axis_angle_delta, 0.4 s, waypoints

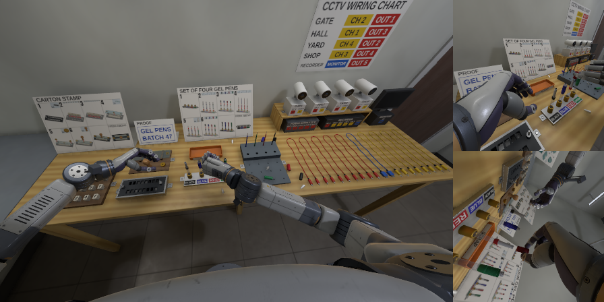R 531 7 166, 97 3 -25, 0 99 10, 3, tips 15 33 125, 16 59 125, 6 44 71, -9 41 63, -21 40 57. L 532 241 154, 3 -73 -68, -92 25 -30, 24, tips 15 -27 124, 21 -66 126, 4 -66 126, -12 -67 122, -27 -69 109. Base. Head -7 49. Camera 128 -9 655, 66 -8 -75, -12 -99 0

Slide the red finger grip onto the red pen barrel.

right position: 0.2 -0.2 -0.8; rotation: 1.00 0.09 0.00 2.6; gripper: 0.0; thumb: 0.0 0.4 -0.1; index: 0.0 -0.4 -0.1; middle: 0.0 0.0 0.0; ring: 0.0 0.0 0.0; little: 0.0 0.0 0.0
left position: 0.0 0.0 0.0; gripper: 2.4; thumb: 0.0 0.0 0.0; index: 0.0 0.0 0.0; middle: 0.0 0.0 0.0; ring: 0.0 0.0 0.0; little: 0.0 0.0 0.0
base: 0.0 0.0 0.0
